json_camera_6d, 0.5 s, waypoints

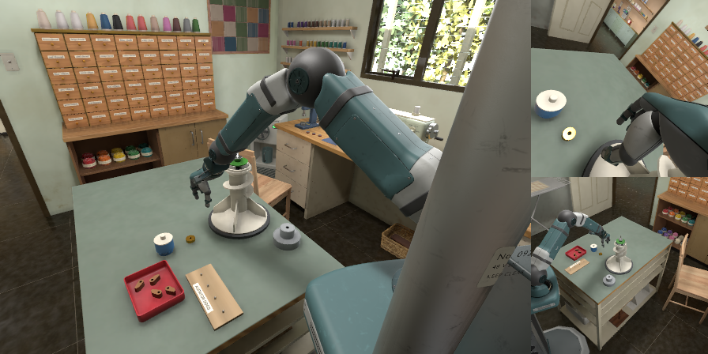R -213 76 895, -3 88 48, -71 -35 61, 30, tips 15 16 124, 15 78 126, 6 44 74. Base. Camera 635, 2 -89 -46
{"arm": {"position": [-0.213, 0.076, 0.895], "rotation": [-0.707, 0.320, -0.631, -0.707, -0.353, 0.613], "gripper": 0.030, "thumb": [0.015, 0.016, 0.124], "index": [0.015, 0.078, 0.126], "middle": [0.006, 0.044, 0.074]}, "base": [0.000, 0.000, 0.000]}

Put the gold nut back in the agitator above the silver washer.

{"arm": {"position": [-0.258, 0.178, 0.909], "rotation": [-0.654, 0.340, -0.675, -0.756, -0.316, 0.573], "gripper": 0.030, "thumb": [0.015, 0.016, 0.124], "index": [0.015, 0.077, 0.126], "middle": [0.006, 0.044, 0.074]}, "base": [0.000, 0.000, 0.000]}
